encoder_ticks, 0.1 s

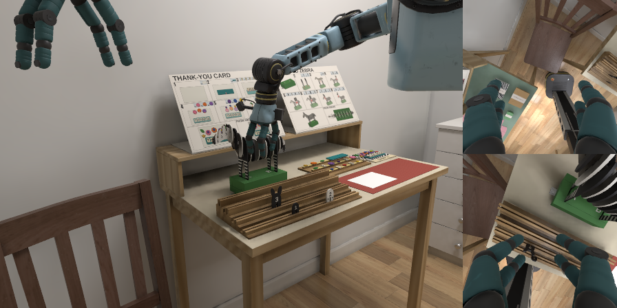R joints 85 54 -107 111 -108 70 -24, 453 -216 191, 12 -3 -99, -7 -100 2, 48, tips 19 -32 131, 19 32 131, -19 32 131, -19 -32 131. L joints 120 57 -107 89 -74 99 -59, 497 320 447, 0 0 -100, 0 -100 0, 112, tips 19 66 131, 19 -66 131, -19 -66 131, -19 66 131. Torso joints 848. Base. Camera 107 634 427, 45 -85 -26, -89 -45 -4
3011,2660,835,3308,817,2843,1770,48,19,-32,131,19,32,131,-19,32,131,-19,-32,131,3412,2695,831,3062,1205,3170,1378,112,19,66,131,19,-66,131,-19,-66,131,-19,66,131,848,0,0,2048

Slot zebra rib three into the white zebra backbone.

2935,2629,815,3334,703,2823,2058,47,19,-32,131,19,32,131,-19,32,131,-19,-32,131,3411,2695,831,3063,1204,3170,1378,112,19,66,131,19,-66,131,-19,-66,131,-19,66,131,848,0,0,2048
